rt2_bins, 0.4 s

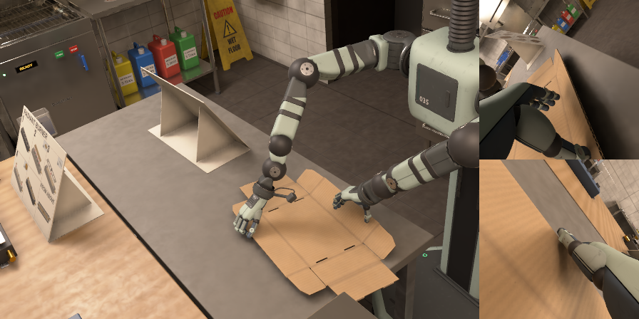R 648 -159 -6, 1 0 -100, 100 5 1, 0, tips 54 80 67, 19 57 82, 4 58 87, -11 55 83. L 403 -4 50, 2 -10 -99, -21 97 -10, 80, tips 13 4 103, 18 -88 105, 3 -88 105, -11 -88 102. Base. Camera 1104 931 1090, -31 -76 -58, -87 46 -14

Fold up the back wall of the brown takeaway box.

0 128 128 128 128 128 128 255 128 128 128 128 128 128 128 128 128 128 128 128 170 127 138 135 129 126 0 127 132 129 128 128 128 128 128 128 128 128 128 128 128 128
